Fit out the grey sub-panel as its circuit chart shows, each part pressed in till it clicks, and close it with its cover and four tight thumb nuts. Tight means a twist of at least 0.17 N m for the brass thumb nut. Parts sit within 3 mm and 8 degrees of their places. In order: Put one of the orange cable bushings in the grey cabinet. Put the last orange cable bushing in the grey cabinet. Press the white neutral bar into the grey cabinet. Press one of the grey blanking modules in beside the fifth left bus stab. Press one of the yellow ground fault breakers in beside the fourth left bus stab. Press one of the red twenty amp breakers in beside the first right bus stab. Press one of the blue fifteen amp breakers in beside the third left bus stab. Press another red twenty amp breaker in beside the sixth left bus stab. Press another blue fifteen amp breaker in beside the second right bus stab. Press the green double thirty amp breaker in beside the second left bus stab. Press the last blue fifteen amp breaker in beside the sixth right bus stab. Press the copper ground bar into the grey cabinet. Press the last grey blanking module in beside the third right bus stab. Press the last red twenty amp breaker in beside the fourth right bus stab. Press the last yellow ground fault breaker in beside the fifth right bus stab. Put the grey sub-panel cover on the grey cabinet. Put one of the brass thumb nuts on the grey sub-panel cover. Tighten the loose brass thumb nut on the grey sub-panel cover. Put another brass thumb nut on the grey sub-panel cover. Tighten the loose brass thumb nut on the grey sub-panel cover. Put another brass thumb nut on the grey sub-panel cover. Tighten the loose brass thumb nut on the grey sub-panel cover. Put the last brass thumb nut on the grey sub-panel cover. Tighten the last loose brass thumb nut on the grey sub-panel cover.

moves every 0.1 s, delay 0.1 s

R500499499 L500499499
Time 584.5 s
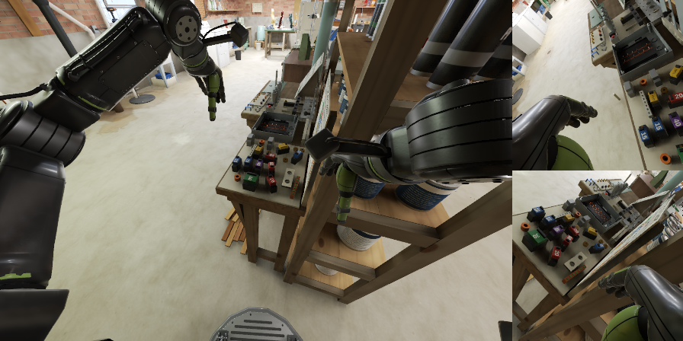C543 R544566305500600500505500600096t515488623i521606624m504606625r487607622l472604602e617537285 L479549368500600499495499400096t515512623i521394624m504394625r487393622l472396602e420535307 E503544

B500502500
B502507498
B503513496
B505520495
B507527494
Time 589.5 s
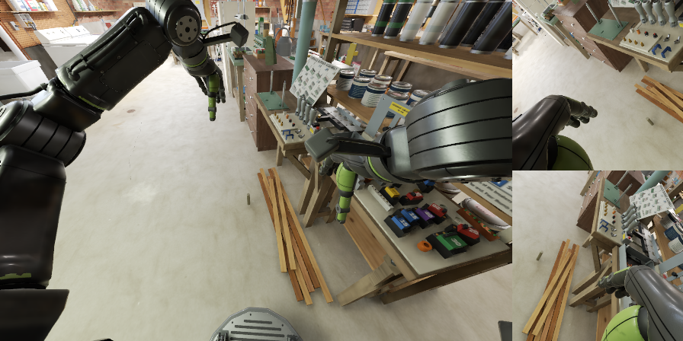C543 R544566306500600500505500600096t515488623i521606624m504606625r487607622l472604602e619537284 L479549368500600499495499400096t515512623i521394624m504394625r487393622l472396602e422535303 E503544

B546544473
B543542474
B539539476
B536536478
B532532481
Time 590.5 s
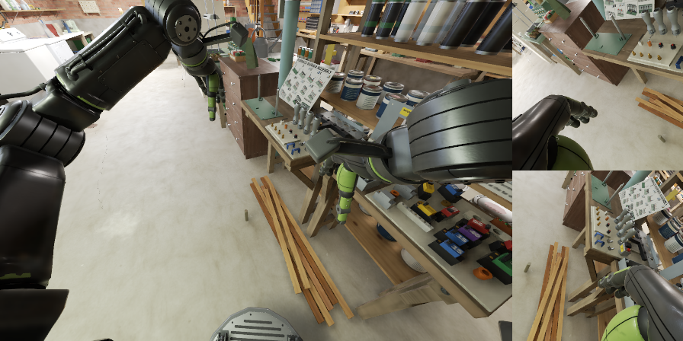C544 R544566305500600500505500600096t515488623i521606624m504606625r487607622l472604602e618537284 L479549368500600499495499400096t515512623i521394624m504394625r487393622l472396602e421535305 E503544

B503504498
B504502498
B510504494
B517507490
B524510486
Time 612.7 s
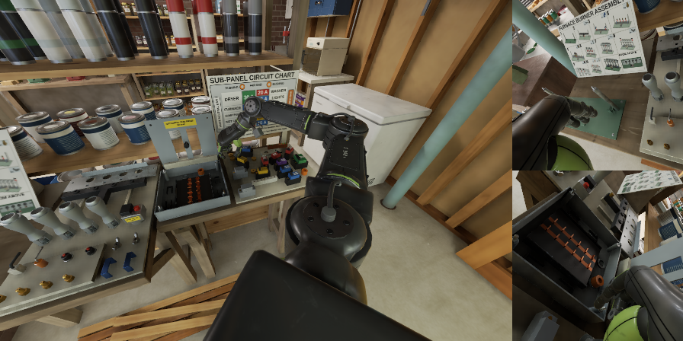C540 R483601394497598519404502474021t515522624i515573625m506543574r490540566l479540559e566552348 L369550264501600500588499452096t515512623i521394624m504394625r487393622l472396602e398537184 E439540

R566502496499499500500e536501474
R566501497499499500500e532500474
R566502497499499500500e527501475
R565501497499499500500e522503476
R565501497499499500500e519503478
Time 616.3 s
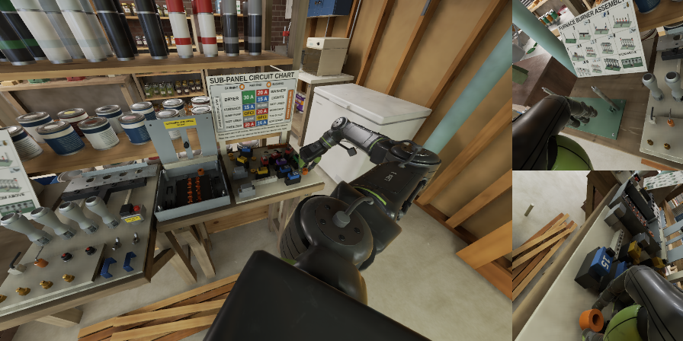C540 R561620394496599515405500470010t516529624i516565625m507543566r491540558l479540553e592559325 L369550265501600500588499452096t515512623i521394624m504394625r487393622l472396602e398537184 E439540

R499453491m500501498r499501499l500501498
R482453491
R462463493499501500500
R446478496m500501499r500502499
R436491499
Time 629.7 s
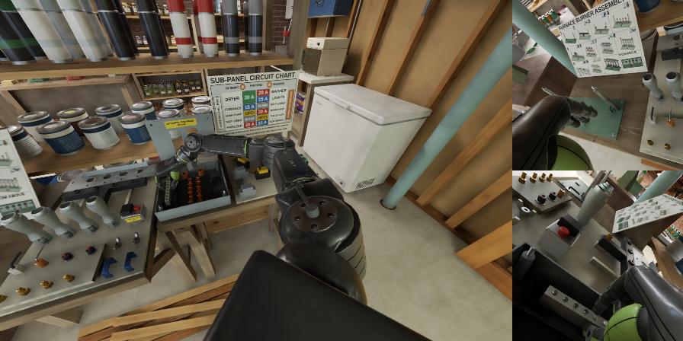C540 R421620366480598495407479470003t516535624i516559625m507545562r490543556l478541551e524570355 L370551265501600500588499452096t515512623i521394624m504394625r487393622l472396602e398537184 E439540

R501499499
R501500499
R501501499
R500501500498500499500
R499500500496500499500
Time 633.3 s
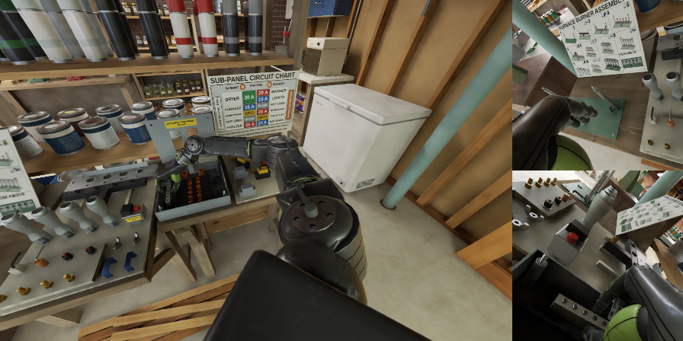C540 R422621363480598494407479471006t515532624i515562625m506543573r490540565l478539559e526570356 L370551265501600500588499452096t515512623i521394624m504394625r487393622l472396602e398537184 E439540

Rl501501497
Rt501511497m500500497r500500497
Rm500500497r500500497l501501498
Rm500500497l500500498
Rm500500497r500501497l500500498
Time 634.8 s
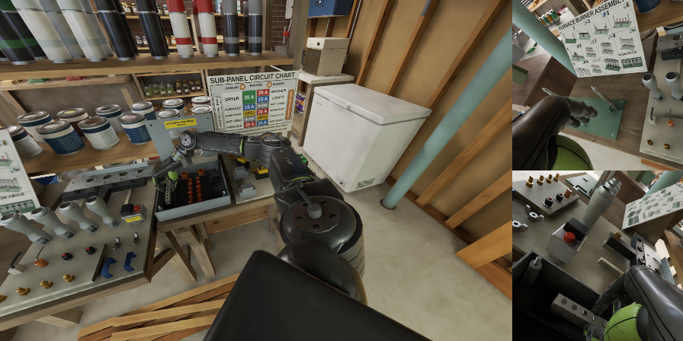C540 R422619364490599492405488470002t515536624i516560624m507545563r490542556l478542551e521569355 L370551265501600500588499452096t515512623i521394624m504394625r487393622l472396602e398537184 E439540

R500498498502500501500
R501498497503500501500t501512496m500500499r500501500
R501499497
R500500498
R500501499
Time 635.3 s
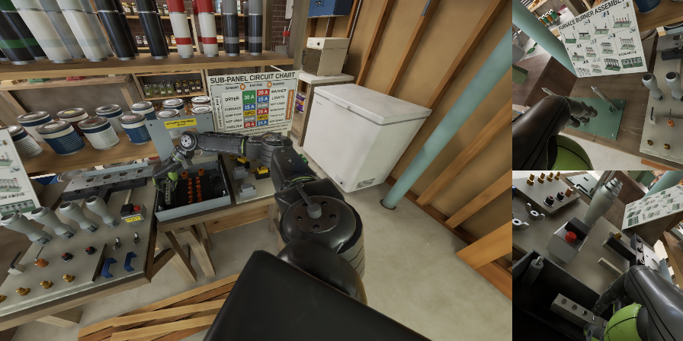C540 R422619364489599495406487470002t515536624i516560624m507545562r490543556l478542551e522569356 L370551265501600500588499452096t515512623i521394624m504394625r487393622l472396602e398537184 E439540

R500501499
R499501499498500499500e495497500
R499501500496500499500e495499499
hold
hold
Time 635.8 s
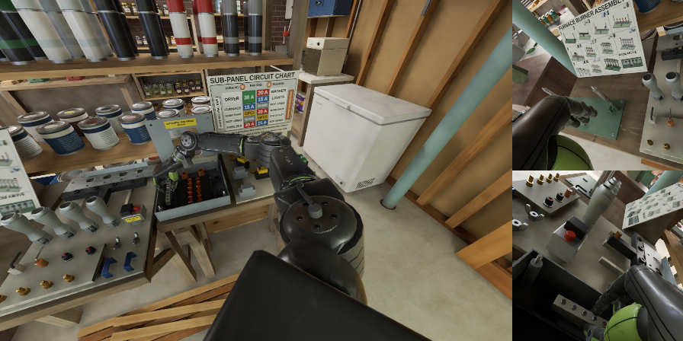C540 R422620364489599491405487470002t515536624i516559624m507545562r490543556l478542551e520568356 L369550265501600500588499452096t515512623i521394624m504394625r487393622l472396602e398537184 E439540

hold
R500497499
R500494499
R500491499
R500491499
hold
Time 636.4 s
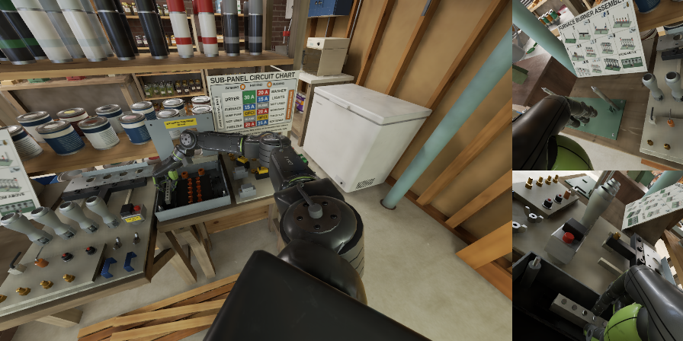C540 R422618364489599491405487470002t515536624i516560624m507545562r490543556l478542551e521568356 L370551265501600500588499452096t515512623i521394624m504394625r487393622l472396602e398537184 E439540

R501497498
hold
R501498499
hold
hold
R501500497501500500500
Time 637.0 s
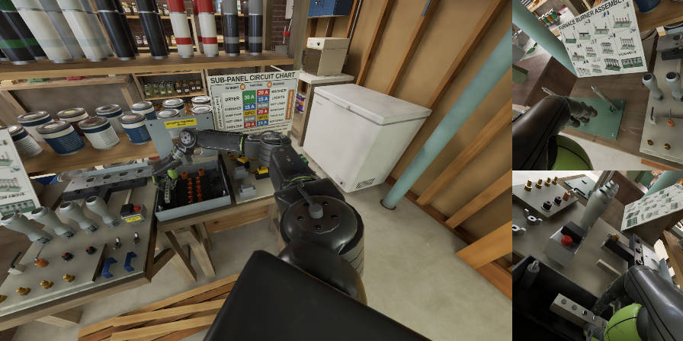C540 R422618364490599491405487470002t515536624i516560624m507545562r490543556l478542551e521568356 L370551265501600500588499452096t515512623i521394624m504394625r487393622l472396602e398537184 E439540

R501501496503500500500
R501502496
hold
R500500498501500500500t501513496i501492498
hold
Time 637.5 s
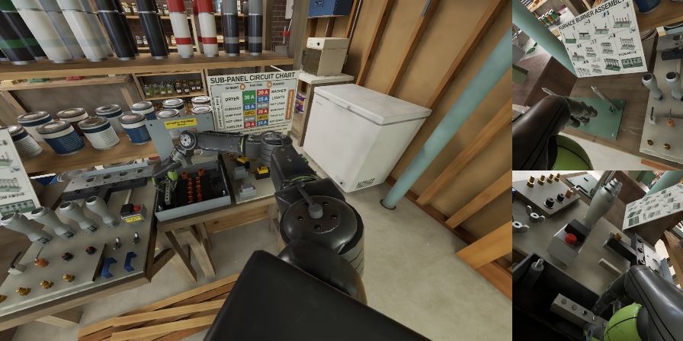C540 R422619363489599493405488470002t515536624i516560624m507545562r490543556l478542551e522568356 L370551265501600500588499452096t515512623i521394624m504394625r487393622l472396602e398537184 E439540

hold
hold
R501499497500501500500t501511496i502490497
R501500495
R501501495
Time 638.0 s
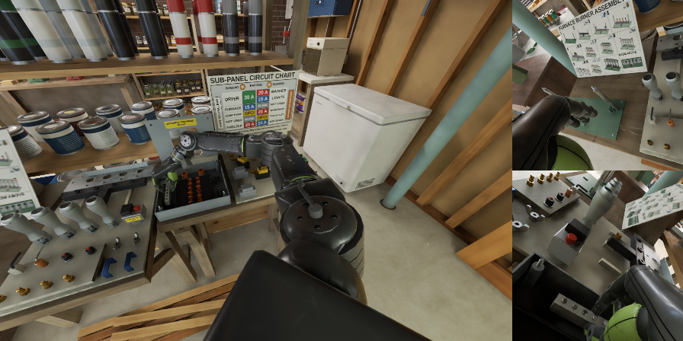C540 R422619363489599494405488471001t515536624i516561625m507545562r490543556l478542551e522568356 L370551265501600500588499452096t515512623i521394624m504394625r487393622l472396602e398537184 E439540

R501501497501500501500
hold
R500501499499500500500
R499501500498500499500
R499501501497500498500
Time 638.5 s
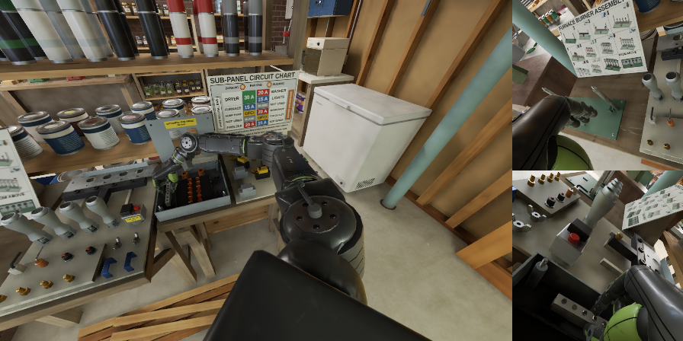C540 R422620362488599493405487471001t515536624i516560625m507545562r490543556l478542551e523568356 L370551265501600500588499452096t515512623i521394624m504394625r487393622l472396602e398537184 E439540

R499500500
R499500499499500500500
hold
Rt501513495i501492497
R500499499
R500497499
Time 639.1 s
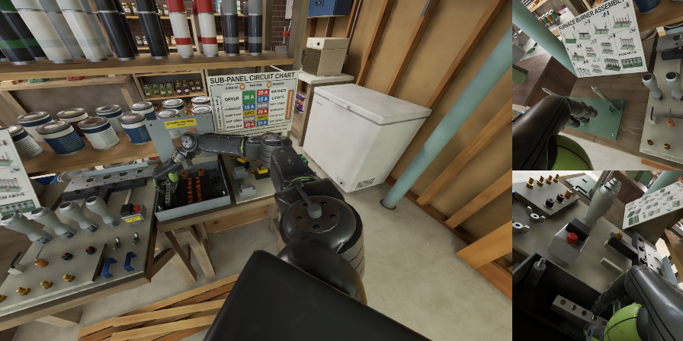C540 R422621363489599491405487471001t515536624i516560625m507545562r490543556l478542551e521569356 L369551265501600500588499452096t515512623i521394624m504394625r487393622l472396602e398537184 E439540

R500494499
R499491499
R500490498
R500493498
hold
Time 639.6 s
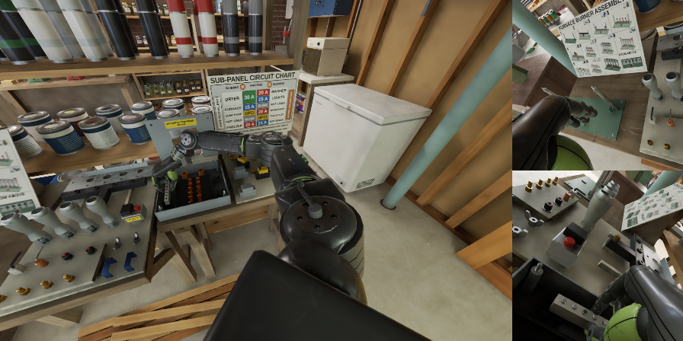C540 R422618362489599491405487471001t515537623i516561625m507545562r490543556l478542551e522568356 L370551265501600500588499452096t515512623i521394624m504394625r487393622l472396602e398537184 E439540

hold
hold
R502500497501501501500
R503502494503502502500
R503502495502502502500
R502501497501502502500
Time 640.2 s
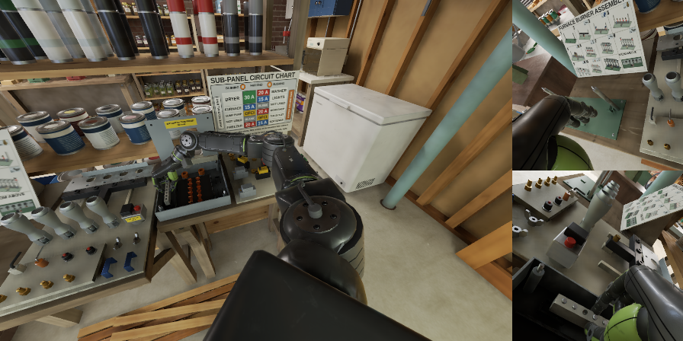C540 R423618362488599493405486472001t515537623i516561625m507545562r490543556l478542551e524568356 L370551265501600500588499452096t515512623i521394624m504394625r487393622l472396602e398537184 E439540

hold
Rt502511497i501490497
hold
hold
R501499496t502512496i502488497
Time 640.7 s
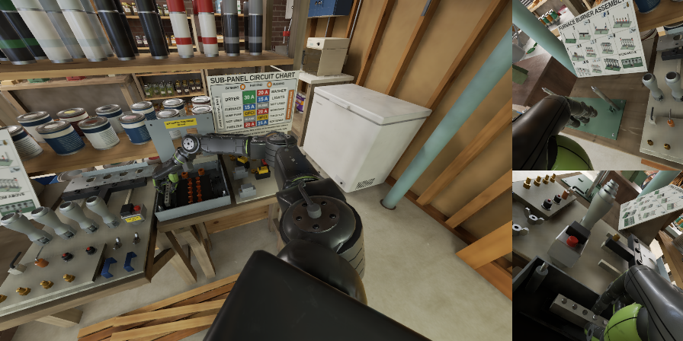C540 R423619361486599494405485474001t515537624i516561625m507545562r490543556l478542551e525568356 L370551265501600500588499452096t515512623i521394624m504394625r487393622l472396602e398537184 E439540

R502500494500499499500
R502500495
R500500497
R500501499
R501501499499500500500
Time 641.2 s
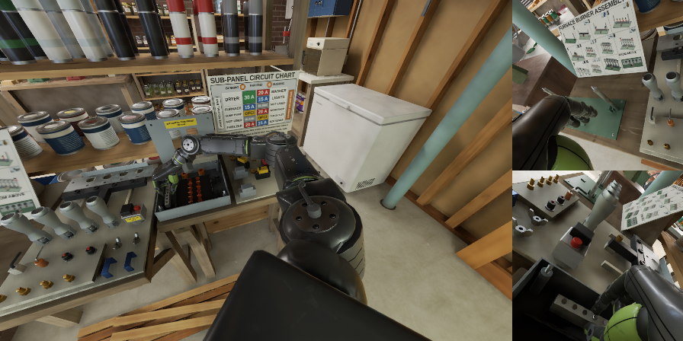C540 R423620360487599493405486473001t515537624i516561625m507545562r490543556l478542551e525568356 L370551265501600500588499452096t515512623i521394624m504394625r487393622l472396602e398537184 E439540

R500501499498500500500
R500500500497500499500
R500499500497500499500
R500499499
hold
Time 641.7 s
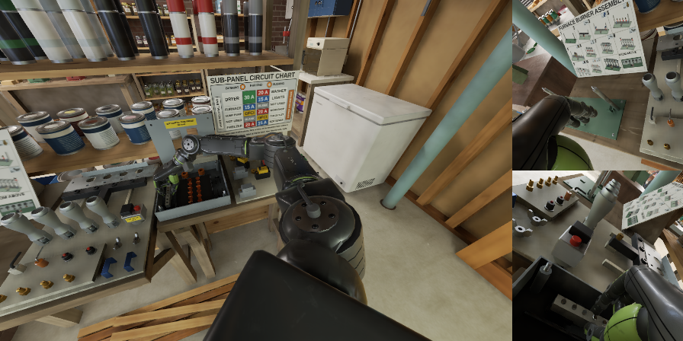C540 R423621360488599489405485474001t515537624i516561625m507545562r490543556l478542551e524569356 L370551265501600500588499452096t515512623i521394624m504394625r487393622l472396602e398537184 E439540

hold
R500496498
R500493499
R500491499
R501492499
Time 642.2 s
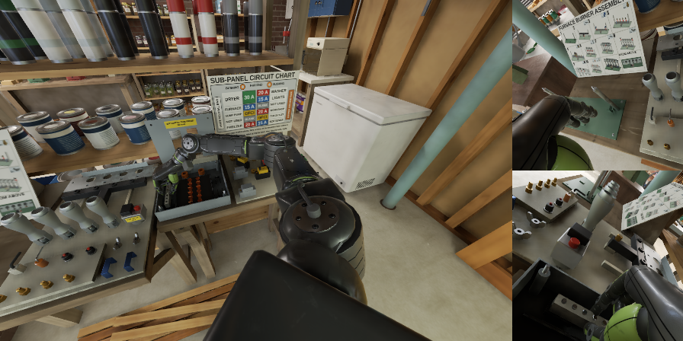C540 R423619360488599489405485474001t515537624i516561625m507545562r490543556l478542551e524569356 L370551265501600500588499452096t515512623i521394624m504394625r487393622l472396602e398537184 E439540

hold
R501497499
hold
R500498498
hold
R500499499502499501500
R500501499503499502500
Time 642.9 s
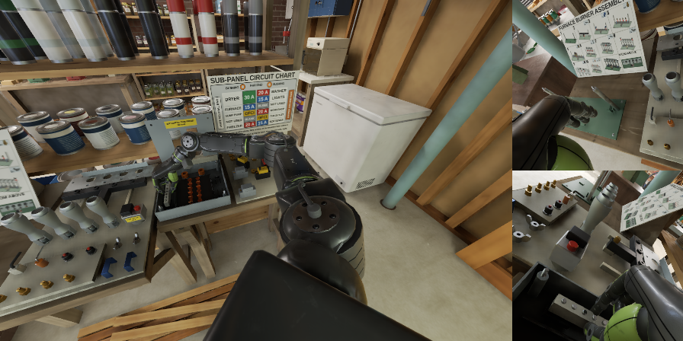C540 R423618360487599490405485473001t516537624i516561625m507545562r490543556l478542551e524568356 L370551265501600500588499452096t515512623i521394624m504394625r487393622l472396602e398537184 E439540

R500501499
R500500499501500501500
hold
R501499499
hold
hold
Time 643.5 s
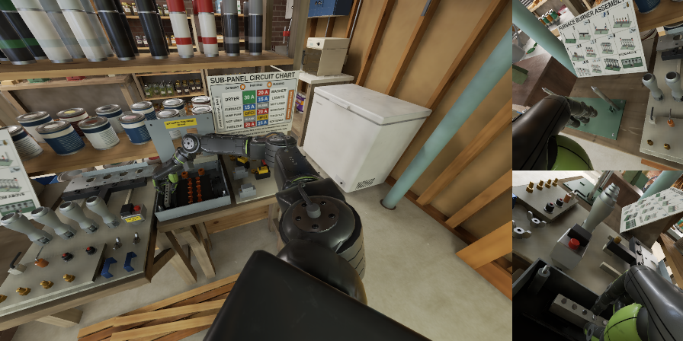C540 R423619361486599492405484472001t516537624i516561625m507545562r490543556l478542551e525569356 L370551265501600500588499452096t515512623i521394624m504394625r487393622l472396602e398537184 E439540

R501499498
R501500497
R501500497
R501500498500499500500
R501500499
R500501499
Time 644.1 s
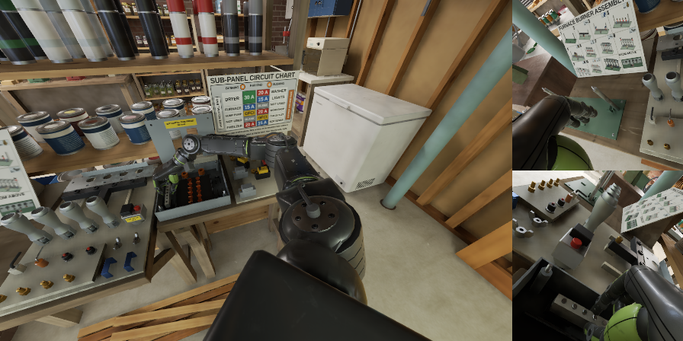C540 R423620360486599492405484472001t516537624i516561625m507545562r490543556l478542551e525569356 L370551265501600500588499452096t515512623i521394624m504394625r487393622l472396602e398537184 E439540

R500501499498500499500
R500500500497500499500
hold
R500498499499500500500
hold
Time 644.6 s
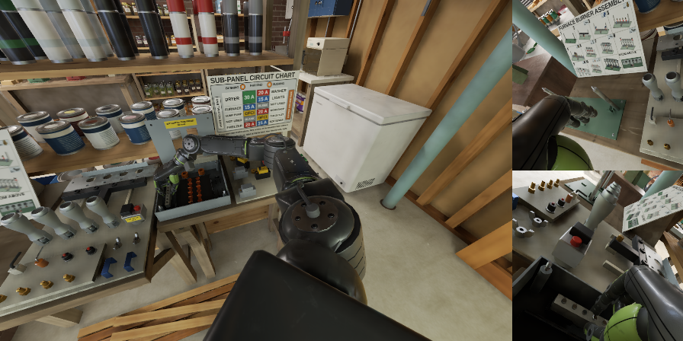C540 R423621360487598489405484472001t516537624i516561625m507545562r490543556l478542551e524570356 L370551265501600500588499452096t515512623i521394624m504394625r487393622l472396602e398537184 E439540

hold
R500500499
R500501499499501499500
R500502499
R500503499
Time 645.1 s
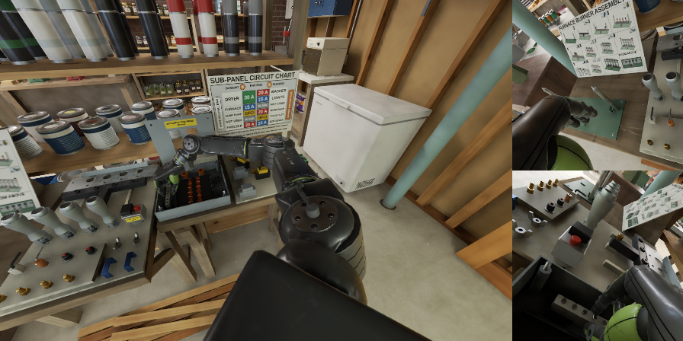C540 R423621361488598487405484473001t516537624i516561625m507545562r490543556l478542551e524570355 L370551265501600500588499452096t515512623i521394624m504394625r487393622l472396602e398537184 E439540

R500503498
R500504498
hold
hold
R502502499t502509497i501491497
R503501499t500503499i500497499e501496501
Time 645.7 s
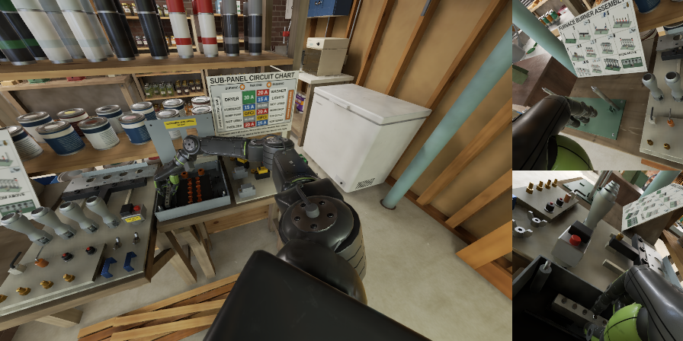C540 R423622361487598487405484473001t516537624i516561625m507545562r490543556l478542551e523570356 L369551265501600500588499452096t515512623i521394624m504394625r487393622l472396602e398537185 E439540

Rt500499500i500501500
Rt500496500i500503500
hold
hold
Rt500496501
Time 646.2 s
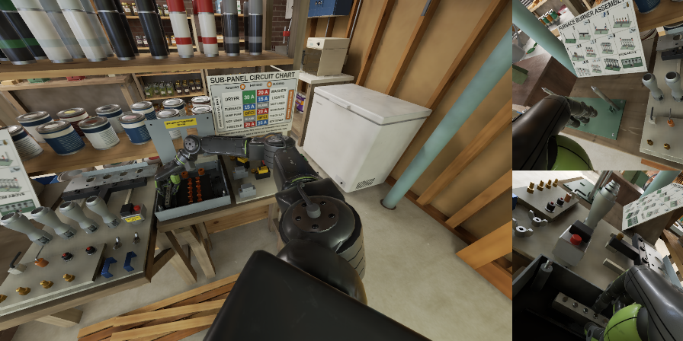C540 R424622361487598487405484473002t516537623i516563626m507545562r490543556l478542551e524569356 L370550265501600500588499452096t515512623i521394624m504394625r487393622l472396602e398537184 E439540

R501499499
R501490499t500495502
R501478498t500494502
R501464498t500496501
R501458499i500499500m500499504r500498502l500499501
R501464499m500498507r500498506l501498505
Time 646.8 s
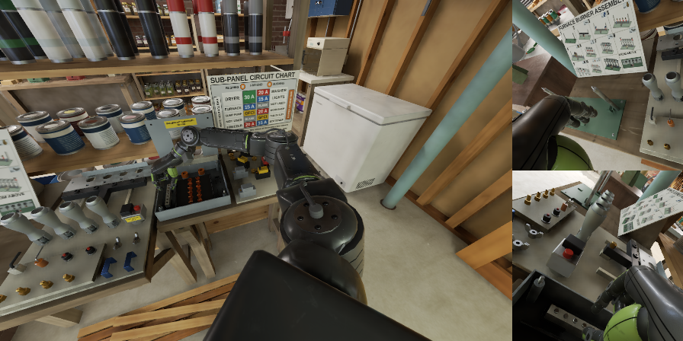C540 R424611361487598487405484473008t515531625i516564626m507545562r490543556l478542551e525566356 L370550265501600500588499452096t515512623i521394624m504394625r487393622l472396602e398537184 E439540

R501476498m500499509r500500505l500499504
R500487498500499500500i499500500r500500503l500499503
Rt499499500m499501504r500500502l500500502
Rr500500502
R501499499m500500502r500500502l501500502
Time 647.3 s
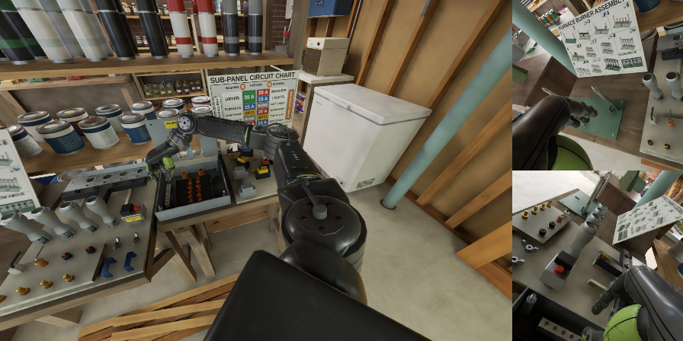C540 R424602361488598487405485473008t515530624i515564626m506543573r490541563l478540557e525563357 L370550265501600500588499452096t515512623i521394624m504394625r487393622l472396602e398537184 E439540

Rr500500502
Rm500500501r500500502l500500502
Rt500498500i500502500m500500501l500500501
Rt500490502i500512502m499501510
Rt500475502i503526502m498514534
Rt500467500i507532500m497543547r500499501
Rt501469497i506526497m499557537l501500501
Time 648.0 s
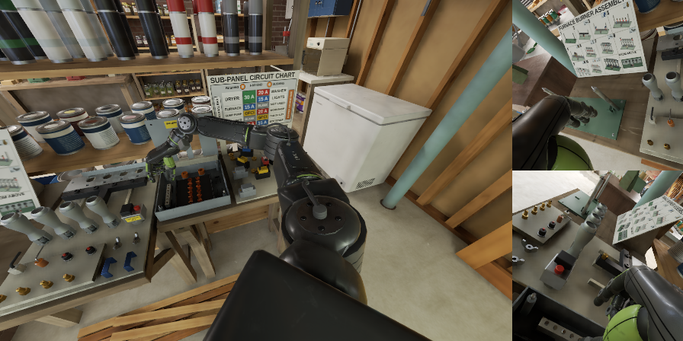C540 R424602361488598487405485473039t515513627i517584628m505549599r490541565l478540559e525563357 L370550265501600500588499452096t515512623i521394624m504394625r487393622l472396602e398537184 E439540

Ri506516496m502542515
Rm503523502
Rt500497499m502510499
hold
hold
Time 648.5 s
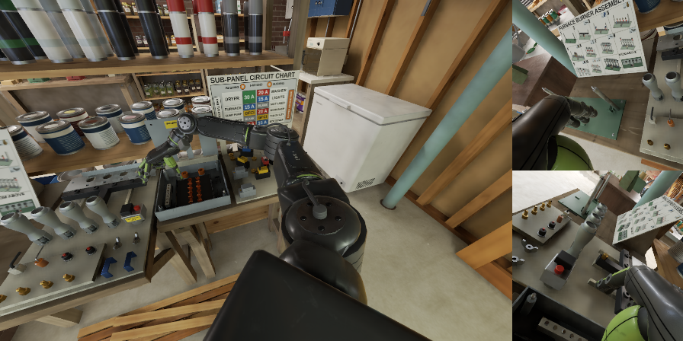C540 R424602361488598487405485473096t515488623i524601626m506605625r490540566l479540559e525563357 L370550265501600500588499452096t515512623i521394624m504394625r487393622l472396602e398537184 E439540

R514499499501500499500t500514501i500493499m500490500
R531499499502500499500t500517501i500491499m500487500
R550499500503499498500t500514500i500491499m500487500
R562499500503499497500t500512500i500489500m500487500
R568500500503499496500i500486500m500488500
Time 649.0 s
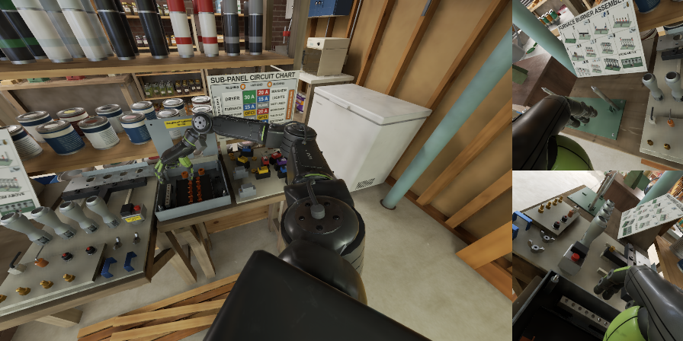C540 R440603361490599490405488472072t516505624i524592625m506592625r490540566l479540559e537561357 L370550265501600500588499452096t515512623i521394624m504394625r487393622l472396602e399537184 E439540

R570500500504498496500t500507500i500488500m500488500
R569500500503498496500t500505500i500495500m500495500
R568500500503499496500i500498500m500496500
R568500500503499496500t500499500m500500501e548479472
R563500500503498497500t500504500i500497500m500497500r500500499l500500499e541484471
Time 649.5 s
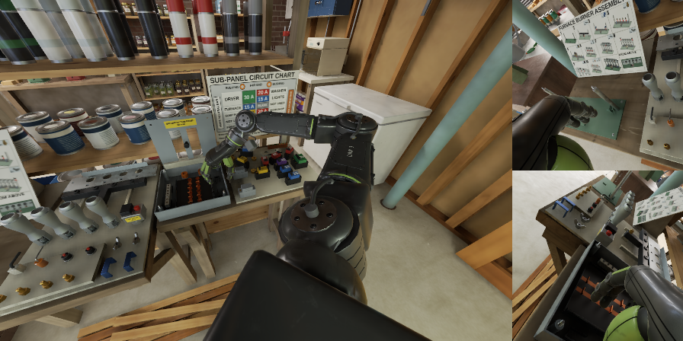C540 R478603362497600497405496470049t515514624i524578625m506579625r490540566l479540559e568550347 L369550265501600500588499452096t515512623i521394624m504394625r487393622l472396602e398537184 E439540

R549499500502498498500t499502500i500499500m500499500r500501500l500499500
R532500500501499498500t500505500i500498500m500497499r500500499
R516500500t499500500i500501500m499500500r500500501
Rm500501500
Rt500499500m500501500
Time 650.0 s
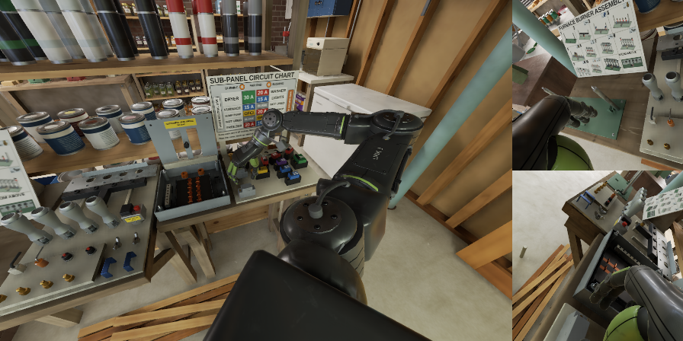C540 R497603363499600499405499468045t515517624i524577625m506577625r490540566l479539559e582545336 L369550265501600500588499452096t515512623i521394624m504394625r487393622l472396602e398537185 E439540

hold
R501500499
R503509500500501500500
R504519502500502500500
R503523502
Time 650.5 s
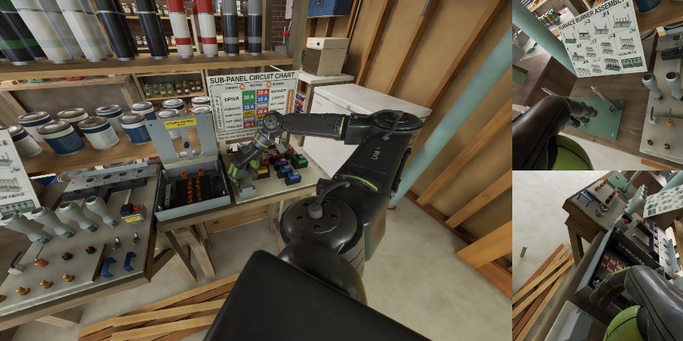C540 R497607364500600499405500469046t515516624i524577625m506577625r490540566l479539560e582545336 L369550265501600500588499452096t515512623i521394624m504394625r487393622l472396602e398537185 E439540

R501520500t500506500i500494500m500495500
R500511499t500512500i500488500m500489500
Rt500505500i500495500m500495500
Rt501509498i500498499m500498499r500500499l500501499
Rt502522494i499493498m500493497r500500497l501501498
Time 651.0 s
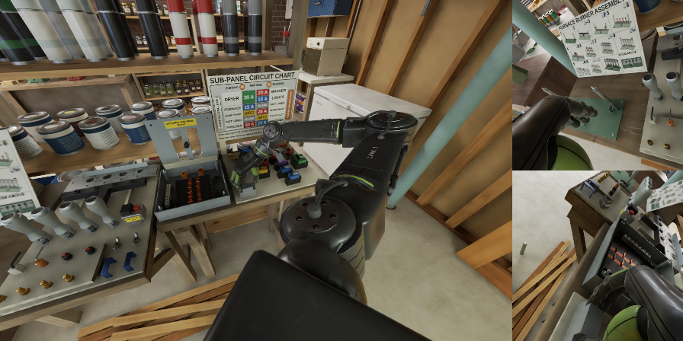C540 R498614364500600499405500469037t515521625i524572625m506573625r490540566l479539559e581545337 L369550265501600500588499452096t515512623i521394624m504394625r487393622l472396602e398537185 E439540

Rt503532489i498486496m499487495l501500497
Ri498484496m499486495r500500497l501500497
Rt502530490i498482496m499483495r500500497
Rr500500497l500500498
Rr500500497l500500498
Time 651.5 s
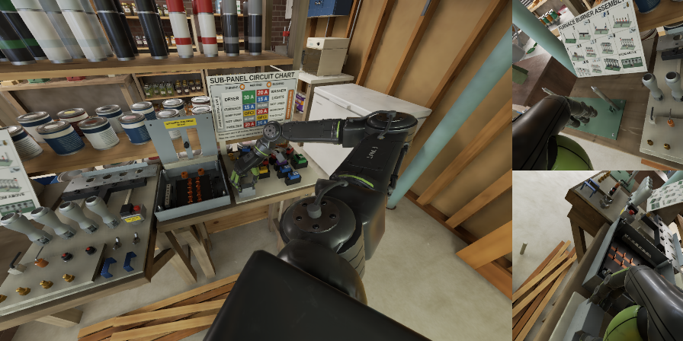C540 R498614364500600499405500469034t515523624i523572625m506572625r490540562l479539556e581545337 L369550265501600500588499452096t515512623i521394624m504394625r487393622l472396602e398537184 E439540

hold
R501497499t503531489r500501497l500501498
R501489499
R501478498
R501466498t502531489r500501498l500501498
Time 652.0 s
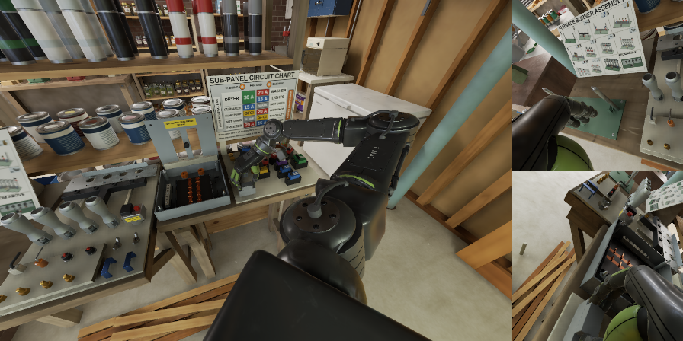C540 R498609364500600499405499469034t515523624i523572625m506572625r490541558l479540553e582544336 L369550265501600500588499452096t515512623i521394624m504394625r487393622l472396602e398537184 E439540

R497458498
R480459496500500499500
R460466494m500484494r499501499l500501500
R444480493
R434492492
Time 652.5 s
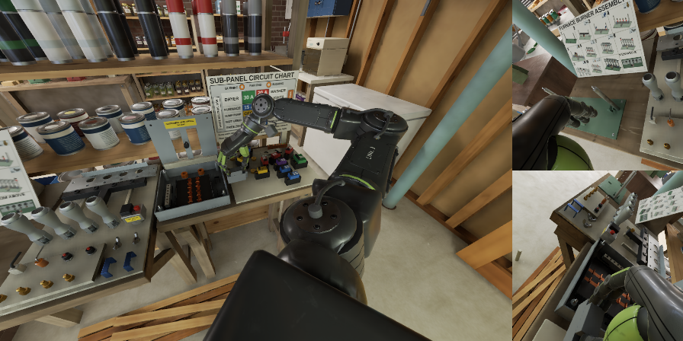C540 R485592363500600499405500469034t515523624i523572625m506572625r490542556l478542551e577546340 L369550265501600500588499452096t515512623i521394624m504394625r487393622l472396602e398537185 E439540

R430498491
R430499491500501501500
R433502491e438517519
R440507492
R459514494
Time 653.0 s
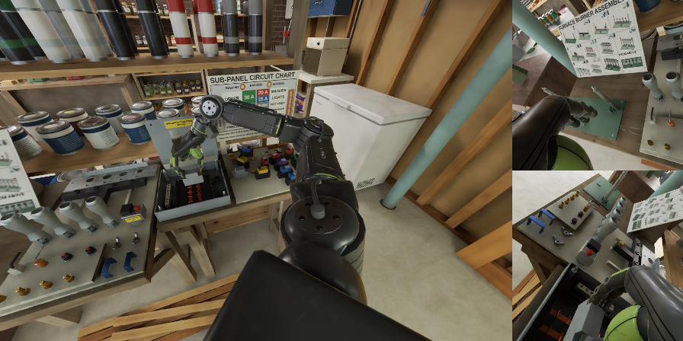C540 R448592359500600499405500470034t515523624i523572625m506572625r490542556l478542551e546557355 L369551265501600500588499452096t515512623i521394624m504394625r487393622l472396602e398537184 E439540

R480518497
R495512499501501501500
R500503499
hold
hold
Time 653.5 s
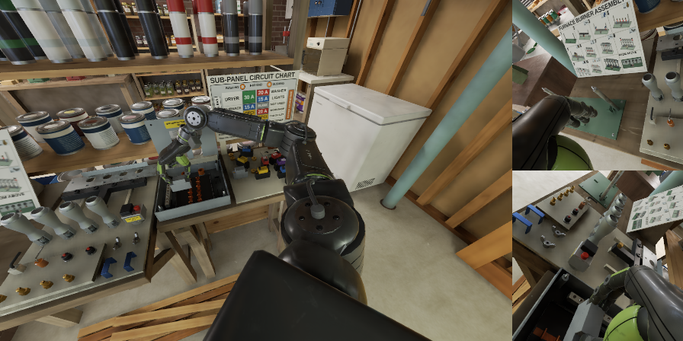C540 R440598358500600499404500471034t515523624i523572625m506572625r490542556l478542551e536561357 L370550265501600500588499452096t515512623i521394624m504394625r487393622l472396602e398537184 E439540

R500502495500499501500
R500506493
R500510495501499501500
R500513498
R501514498
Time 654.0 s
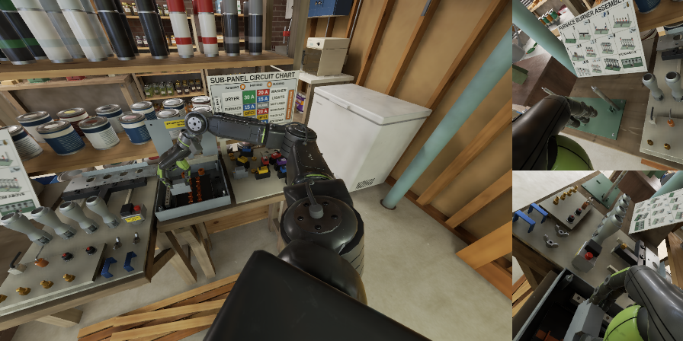C540 R440603356498600500405498469034t515523624i523572625m506572625r490542556l478542551e537562357 L370550265501600500588499452096t515512623i521394624m504394625r487393622l472396602e398537184 E439540

R501513499
R501511499
R501508499
R501507499
R501506499
